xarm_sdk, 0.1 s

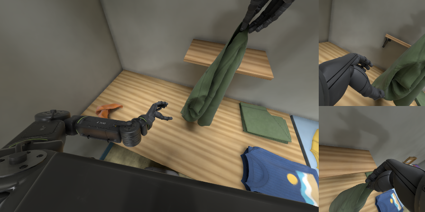R 508 -158 633, 17 11 -98, 55 -84 0, 0, tips 9 34 105, 19 41 105, 4 47 106, -11 39 102, -24 40 92. L 391 20 322, 36 -83 -43, -92 -40 0, 65, tips 13 -1 104, 17 -78 105, 3 -78 105, -11 -78 102, -23 -79 90. Base. Head 10 55. Camera 125 13 743, 56 10 -82, 18 -98 0
right.set_servo_cartesian([507.7, -158.1, 632.8, -180.0, -12.0, 33.1])
right.set_gripper_position(0)
right.move_thumb(9.4, 33.6, 105.0)
right.move_index(19.0, 41.0, 105.1)
right.move_middle(4.4, 47.3, 105.8)
right.move_ring(-10.7, 38.5, 102.0)
right.move_little(-23.5, 39.9, 91.9)
left.set_servo_cartesian([391.5, 20.3, 321.7, 179.7, -64.8, -66.4])
left.set_gripper_position(685)
left.move_thumb(12.5, -0.5, 104.1)
left.move_index(17.3, -78.4, 105.0)
left.move_middle(3.4, -77.7, 105.1)
left.move_ring(-10.6, -78.3, 102.3)
left.move_little(-23.4, -79.5, 90.1)
base.move(0.0, 0.0, 0.0)
head.move(10.1, 55.1)

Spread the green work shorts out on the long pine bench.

right.set_servo_cartesian([511.7, -150.3, 633.2, -178.9, -13.0, 31.6])
right.move_thumb(16.2, 63.6, 90.1)
right.move_index(15.0, 24.5, 96.6)
right.move_middle(4.3, 37.7, 101.1)
right.move_ring(-10.6, 38.7, 101.8)
right.move_little(-23.5, 39.8, 91.9)
left.set_servo_cartesian([394.2, 22.0, 322.3, 180.5, -65.4, -64.0])
left.set_gripper_position(493)
left.move_thumb(12.5, -9.4, 104.1)
left.move_index(17.3, -71.5, 105.0)
left.move_middle(3.4, -72.0, 105.1)
left.move_ring(-10.6, -70.1, 102.3)
left.move_little(-23.4, -71.7, 91.7)
base.move(-0.1, -0.1, 0.0)
head.move(10.1, 55.0)
